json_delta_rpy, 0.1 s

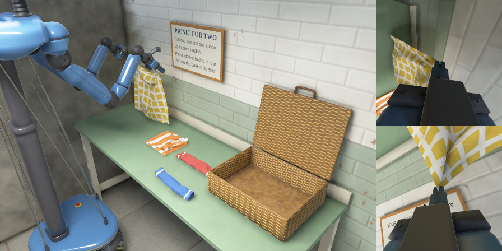R 691 -192 1222, 74 0 -67, 17 97 19, 2. L 691 174 1222, 74 0 -67, 67 -4 74, 2. Base. Camera -380 -1633 1772, 59 66 -47, 74 -67 -3

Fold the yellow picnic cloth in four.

{"right": {"grip": 0.04}, "left": {"grip": 0.04}}
